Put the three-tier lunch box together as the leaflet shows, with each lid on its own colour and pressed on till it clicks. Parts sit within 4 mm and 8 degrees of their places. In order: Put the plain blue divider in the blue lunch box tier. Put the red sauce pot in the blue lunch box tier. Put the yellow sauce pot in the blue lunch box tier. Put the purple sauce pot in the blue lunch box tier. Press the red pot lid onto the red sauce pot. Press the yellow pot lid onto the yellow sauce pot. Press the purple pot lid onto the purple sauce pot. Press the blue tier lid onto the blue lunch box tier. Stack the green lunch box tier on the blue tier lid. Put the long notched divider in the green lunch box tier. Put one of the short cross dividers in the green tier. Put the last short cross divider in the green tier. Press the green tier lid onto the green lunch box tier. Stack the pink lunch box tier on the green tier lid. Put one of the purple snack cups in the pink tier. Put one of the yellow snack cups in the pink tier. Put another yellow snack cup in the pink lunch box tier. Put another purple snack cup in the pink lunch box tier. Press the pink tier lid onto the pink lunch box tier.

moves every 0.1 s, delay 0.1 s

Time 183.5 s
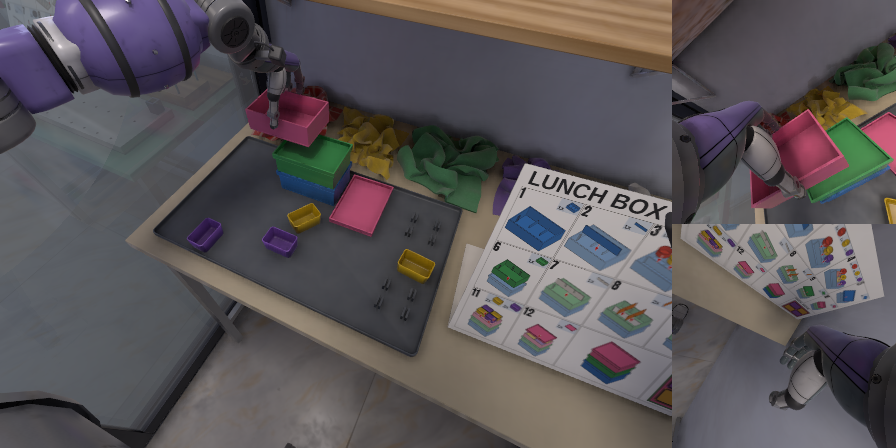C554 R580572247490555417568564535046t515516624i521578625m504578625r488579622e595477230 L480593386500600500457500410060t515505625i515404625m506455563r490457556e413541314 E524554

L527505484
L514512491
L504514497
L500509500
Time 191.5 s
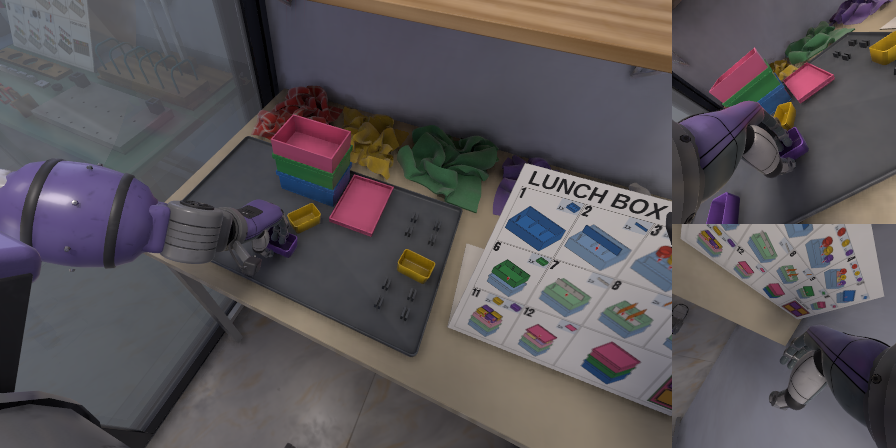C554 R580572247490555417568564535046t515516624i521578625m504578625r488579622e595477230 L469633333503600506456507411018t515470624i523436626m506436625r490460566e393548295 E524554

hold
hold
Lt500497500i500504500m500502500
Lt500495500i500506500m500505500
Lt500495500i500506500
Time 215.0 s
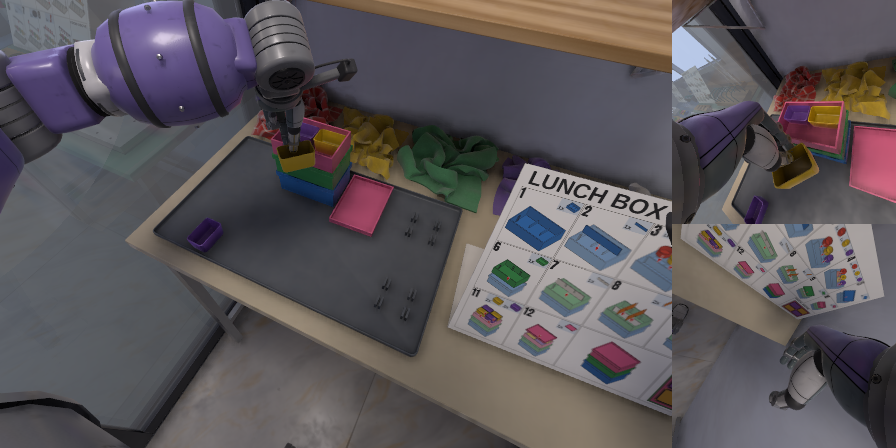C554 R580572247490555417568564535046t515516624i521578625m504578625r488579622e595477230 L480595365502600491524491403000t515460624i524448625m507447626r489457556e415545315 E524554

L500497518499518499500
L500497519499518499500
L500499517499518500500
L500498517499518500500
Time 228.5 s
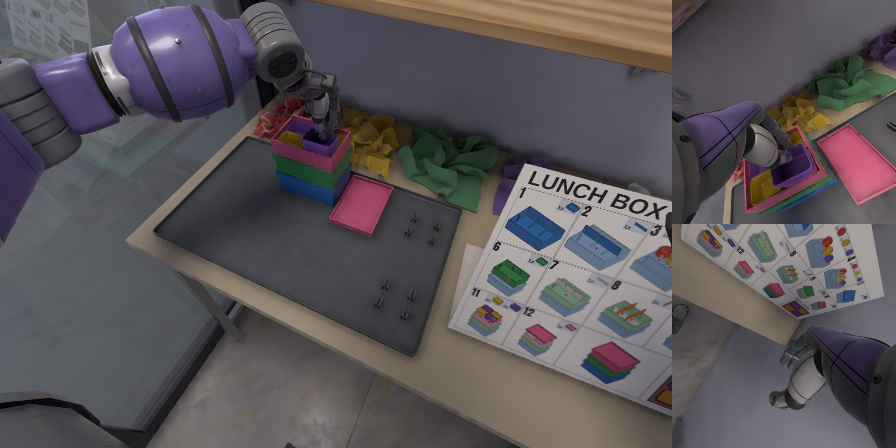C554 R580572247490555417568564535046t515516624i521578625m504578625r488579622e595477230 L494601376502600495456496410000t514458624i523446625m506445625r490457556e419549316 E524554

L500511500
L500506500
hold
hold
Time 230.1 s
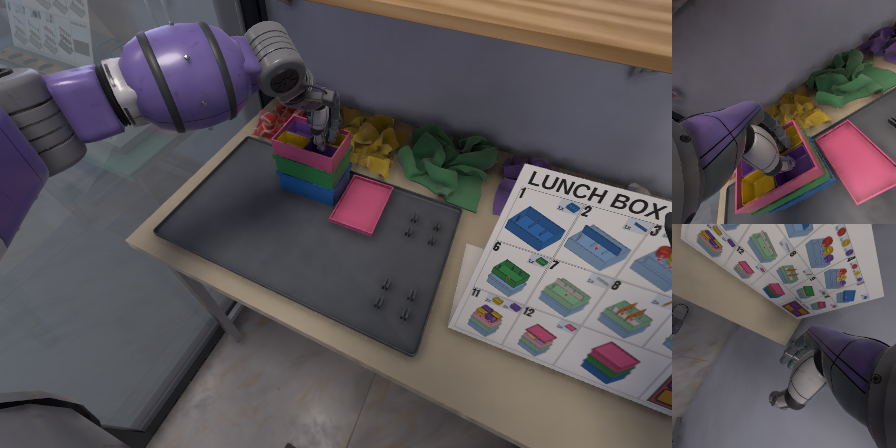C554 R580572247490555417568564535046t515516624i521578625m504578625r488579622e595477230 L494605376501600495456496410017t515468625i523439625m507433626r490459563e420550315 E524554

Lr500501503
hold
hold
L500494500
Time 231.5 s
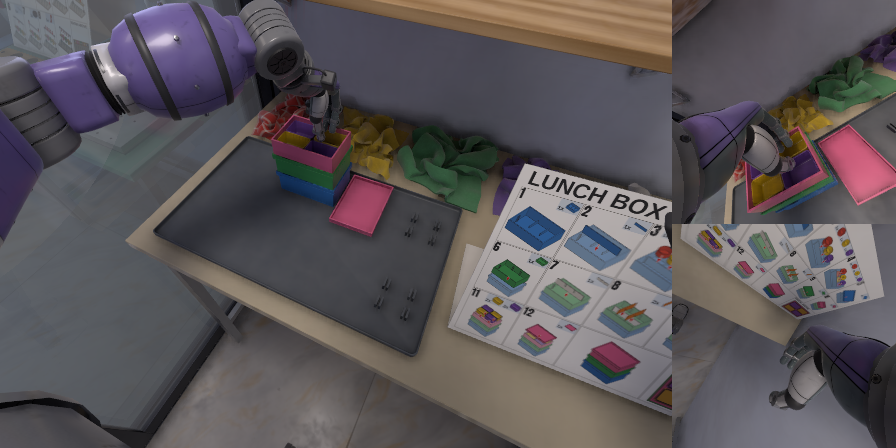C554 R580572247490555417568564535046t515516624i521578625m504578625r488579622e595477230 L494599376502600495456496410019t515471625i524434627m506441623r490460566e419548316 E524554

Lt500536499i496465498m500517461
Lt501532496i493471495m501508465
Li494484496m501500477
Li496494498m500499489
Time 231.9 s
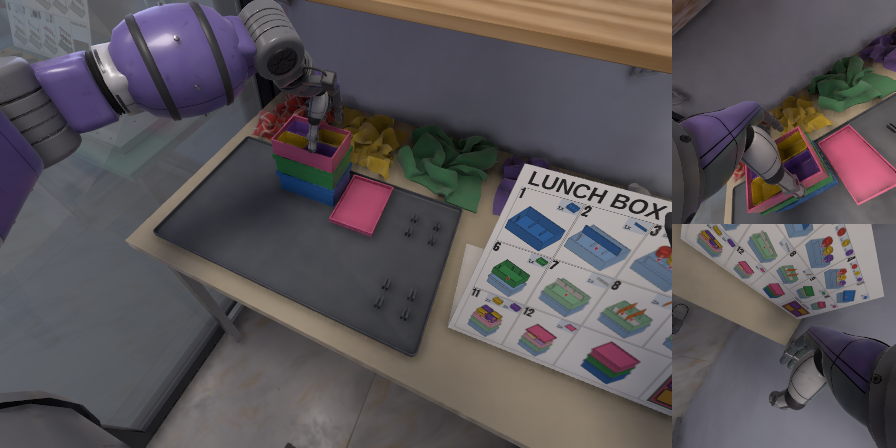C554 R580572247490555417568564535046t515516624i521578625m504578625r488579622e595477230 L494599376502600495456496410068t515509624i517396624m506457580r490460566e419548316 E524554

hold
Lm500500498
hold
L500500499500498500500t500496501i500504501
L499500497500495500500
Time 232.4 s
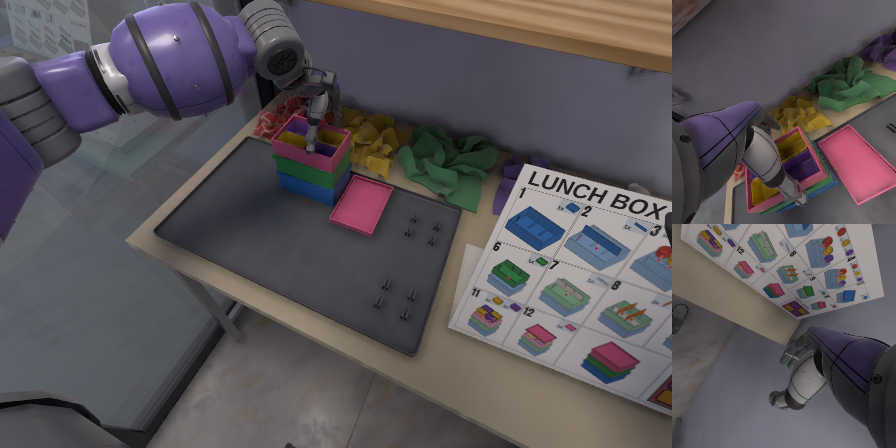C554 R580572247490555417568564535046t515516624i521578625m504578625r488579622e595477230 L494599376502600495457496410071t515512623i515395624m506456575r490460566e419548316 E524554

L498500494500490500500
L497500491501485500500
L497499490501482501500
L497499490500482501500
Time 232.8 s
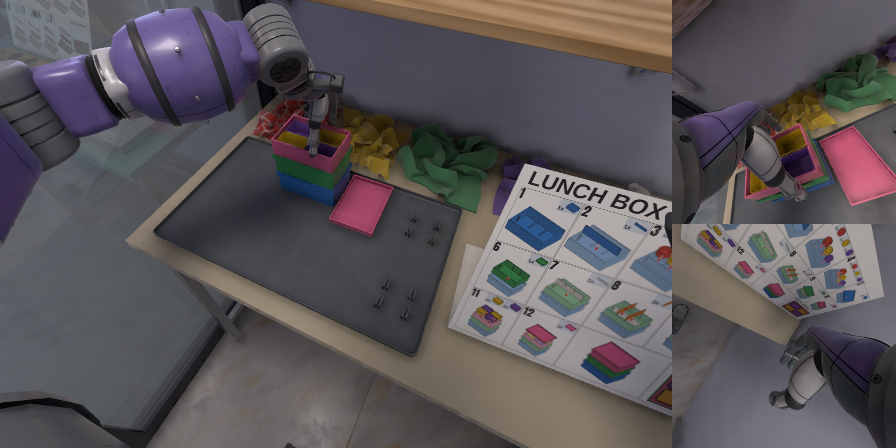C554 R580572247490555417568564535046t515516624i521578625m504578625r488579622e595477230 L493599373502600496474497404066t515508624i516398624m506456575r490460566e419549315 E524554

L498500489500482501500e504500502
L497500489501481501500
L497500490501481501500
L497500489500482501500
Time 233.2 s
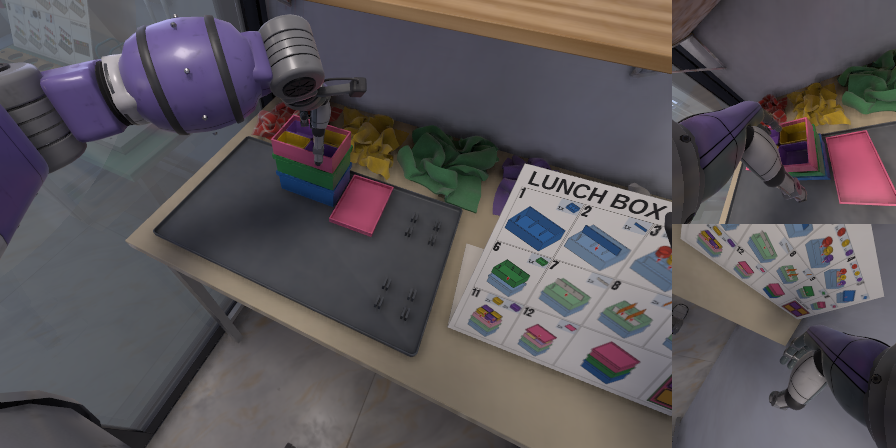C554 R580572247490555417568564535046t515516624i521578625m504578625r488579622e595477230 L492598369502600498502498400066t516508624i516398624m506456575r490460566e421550316 E524554

L497500489500482501500
L497500489500481501500
L498500490500482501500
L497500490500482501500
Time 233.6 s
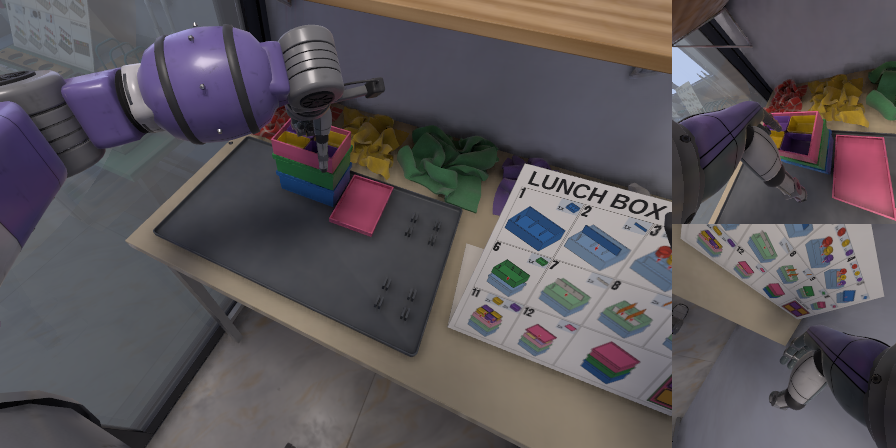C554 R580572247490555417568564535046t515516624i521578625m504578625r488579622e595477230 L490598364502600499530499405066t516508624i516398624m506456575r490460566e425552317 E524554

L497500489500481501500e512503504
L498500490500482501500e512502504
L499503490500482501500e514505503
L499507491500481501500e514503504
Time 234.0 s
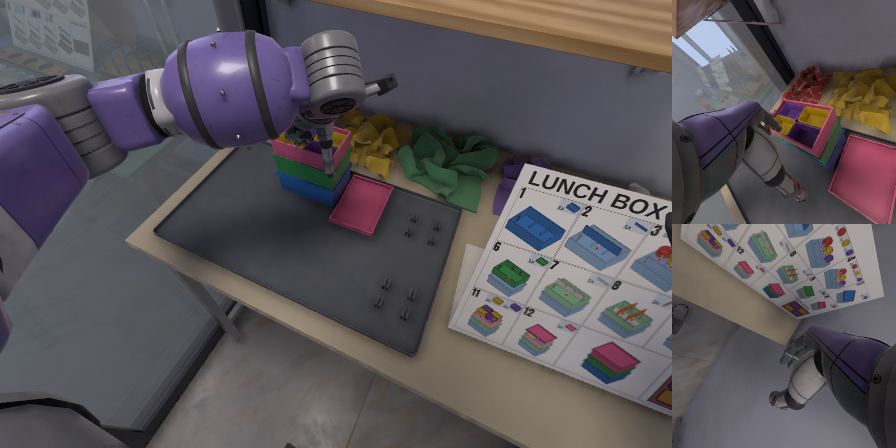C554 R580572247490555417568564535046t515516624i521578625m504578625r488579622e595477230 L489598359501600500556499417066t516508624i516398624m506456575r490460566e430554318 E524554

L501513492499482501500e515498505
L503520493499482501500e517498505
L506530495500482501500e521500505
L509541497500482501500e525504504
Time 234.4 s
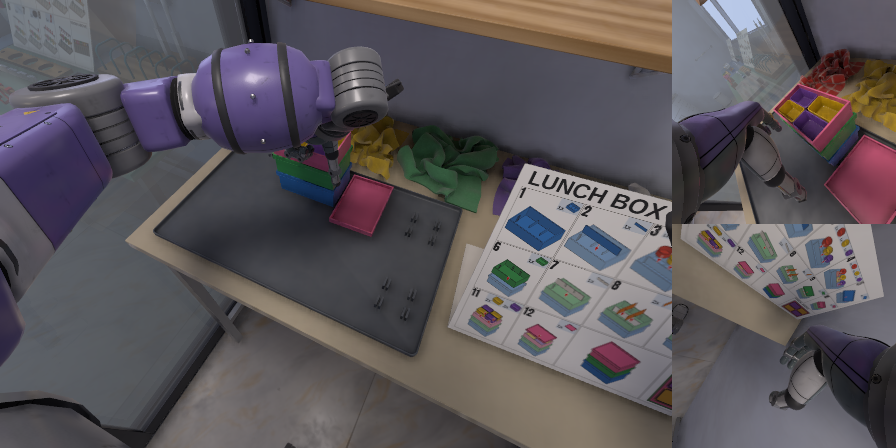C554 R580572247490555417568564535046t515516624i521578625m504578625r488579622e595477230 L490605356500600500577500436066t516508624i516398624m506456575r490460566e438554320 E524554

L510545500500484500500e527511500
L511545502500488500500e526518496
L509538501500492500500e522518495
L506526500500494500500
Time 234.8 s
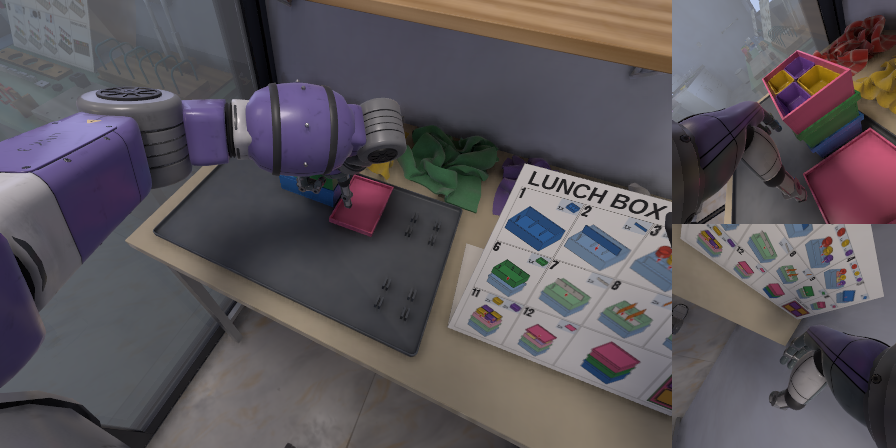C554 R580572247490555417568564535046t515516624i521578625m504578625r488579622e595477230 L494625356499600499589500454066t516508624i516398624m506456575r490460566e450560319 E524554

L504515501
L502506501501499499500
L500501500
hold
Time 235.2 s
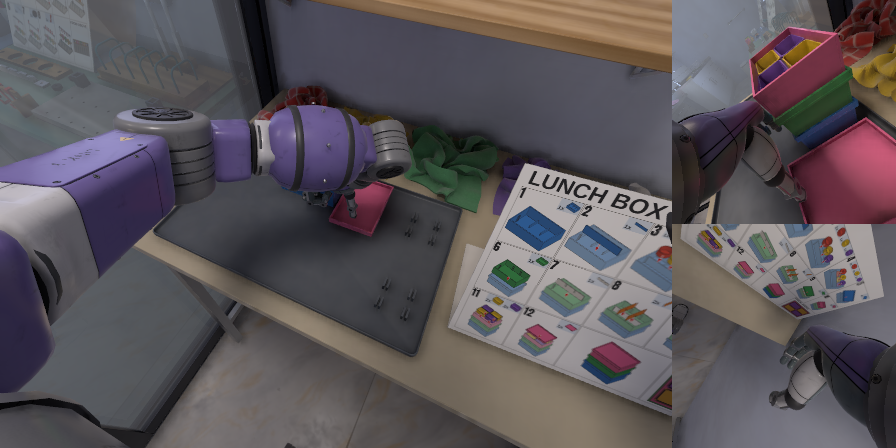C554 R580572247490555417568564535046t515516624i521578625m504578625r488579622e595477230 L496630356500600500591500458066t516508624i516398624m506456575r490460566e452562318 E524554

hold
L500502501
L500505502
L500507502
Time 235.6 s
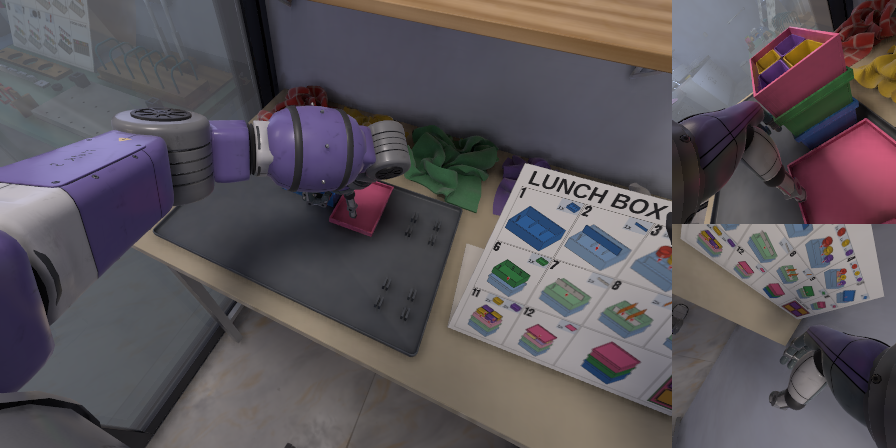C554 R580572247490555417568564535046t515516624i521578625m504578625r488579622e595477230 L496631356500600500591500458066t516508624i516398624m506456575r490460566e452563318 E524554

L500508501
L501508500
L501507500
L500504499
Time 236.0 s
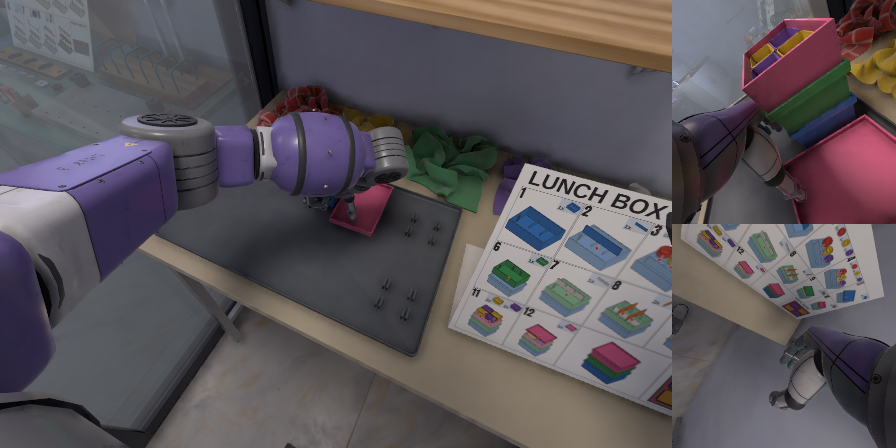C554 R580572247490555417568564535046t515516624i521578625m504578625r488579622e595477230 L496634357500600500591500458066t516508624i516398624m506456575r490460566e453564318 E524554

L498501498
L497500495
L496500491
L494500487
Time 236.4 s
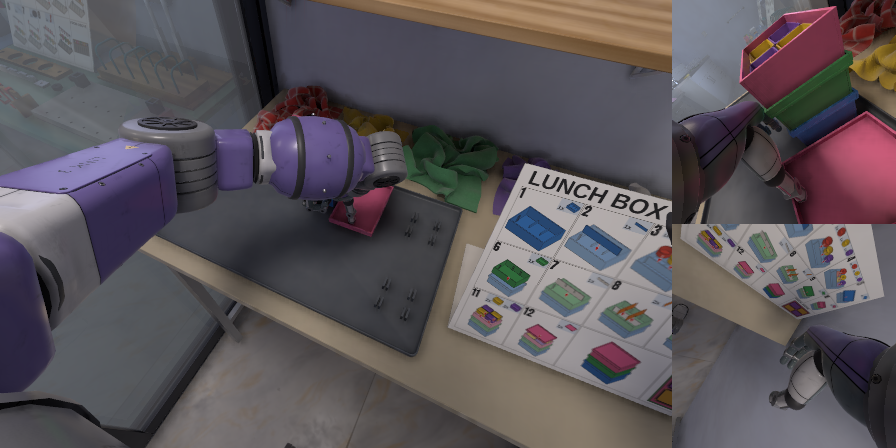C554 R580572247490555417568564535046t515516624i521578625m504578625r488579622e595477230 L495635355500600500591500458066t516508624i516398624m506456575r490460566e451565317 E524554

L492500484
L492500482
L492500482e488500499
L492501483e490499499
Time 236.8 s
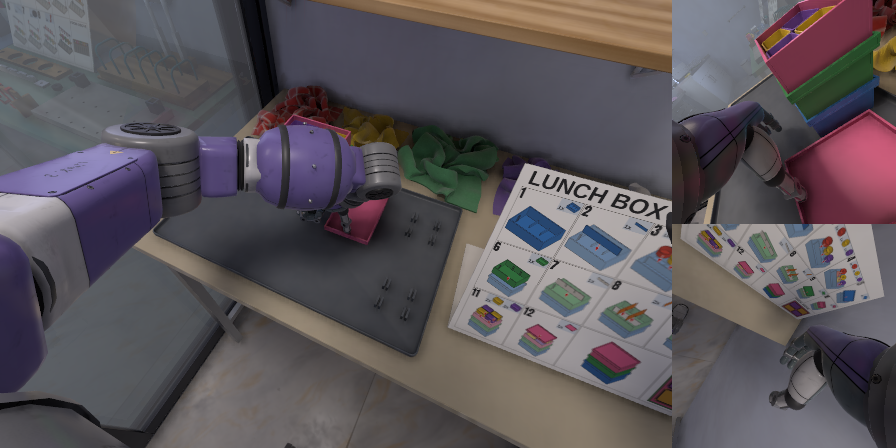C554 R580572247490555417568564535046t515516624i521578625m504578625r488579622e595477230 L492635348500600501591500458066t516508624i516398624m506456575r490460566e446566316 E524554

L493500486
L496499491
L498496496
L500491501
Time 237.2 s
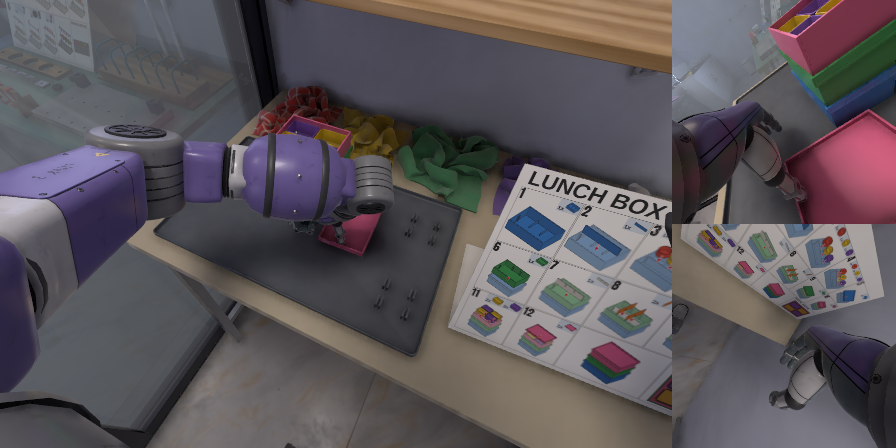C554 R580572247490555417568564535046t515516624i521578625m504578625r488579622e595477230 L489635343500600500591500458066t516508624i516398624m506456575r490460566e443566316 E524554

L505488504
L518492509
L532496514
L537498516
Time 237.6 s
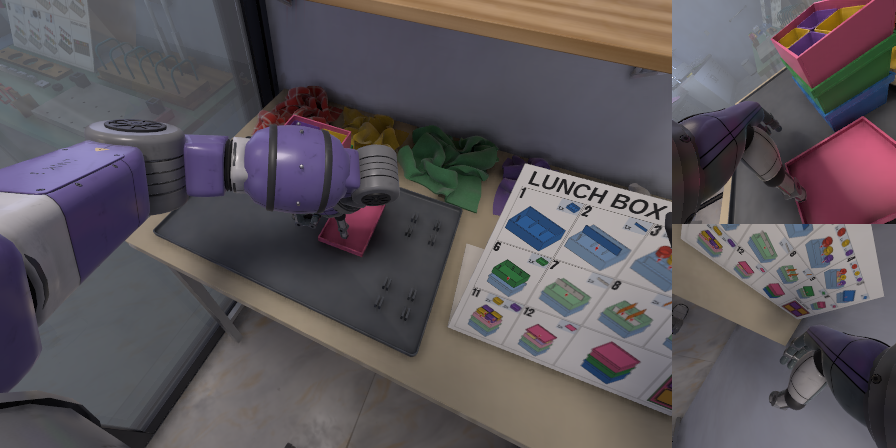C554 R580572247490555417569564535046t515516624i521578625m504578625r488579622e595477230 L494631346500600500591500458066t516508624i516398624m506456575r490460566e450565317 E524554

L534498515
L524499510500500500500
L515499506
L507499503
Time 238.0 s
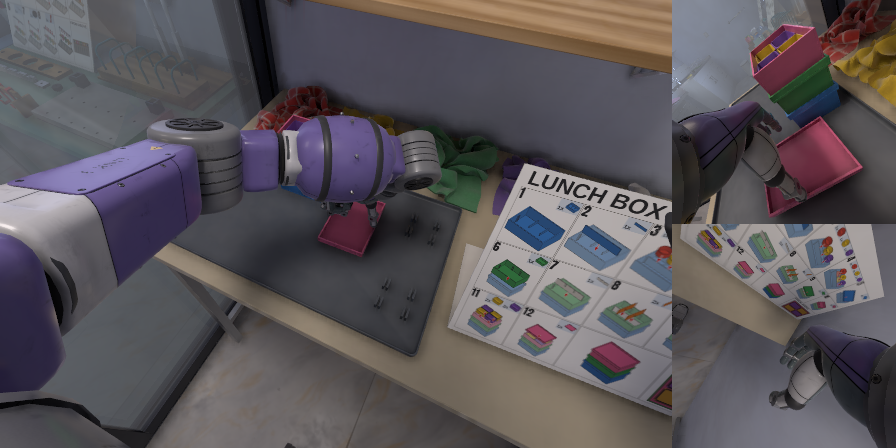C554 R580572247490555417568564535046t515516624i521578625m504578625r488579622e595477230 L507631351500600499591500458066t516508624i516398624m506456575r490460566e463564317 E524554

hold
hold
hold
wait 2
L500501500
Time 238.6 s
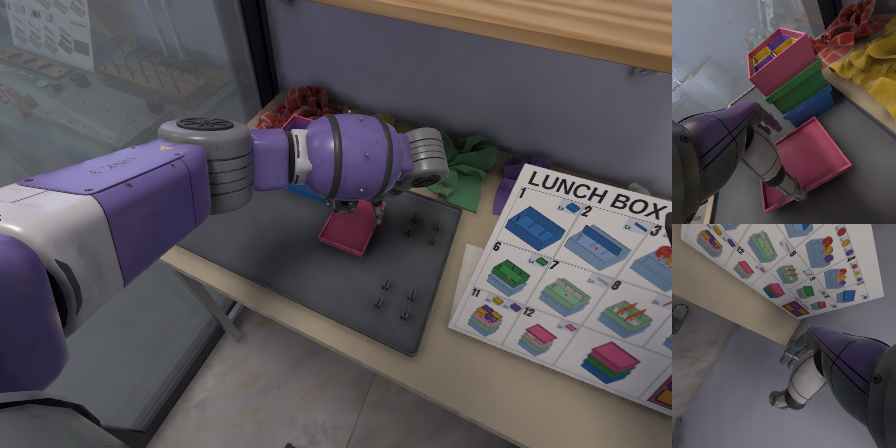C554 R580572247490555417568564535046t515516624i521578625m504578625r488579622e595477230 L508630351500600500591500458066t516508624i516398624m506456575r490460566e463564317 E524554

hold
hold
hold
L499505500t500503500i500498500
L499509499t500505499i500496499
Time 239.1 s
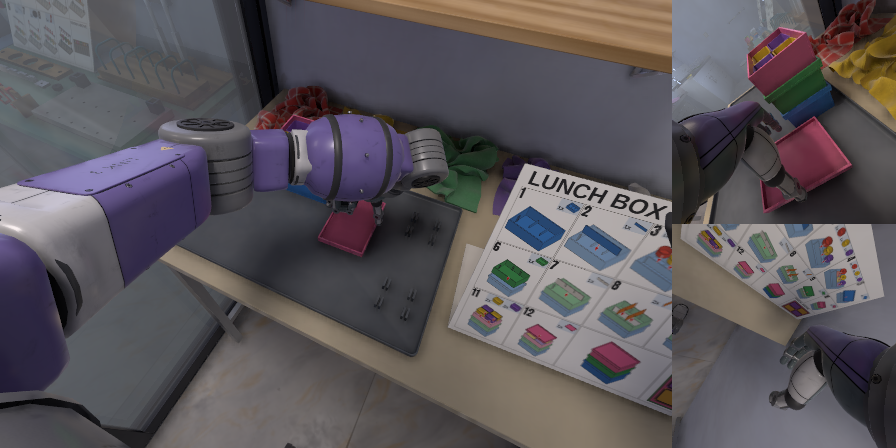C554 R580572247490555417568564535046t515516624i521578625m504578625r488579622e595477230 L508631352500600500591500458066t516508624i516398624m506456575r490460566e463565316 E524554

L499511499e502502499
L500510500e502501500
L500510500e503503499
L500508500
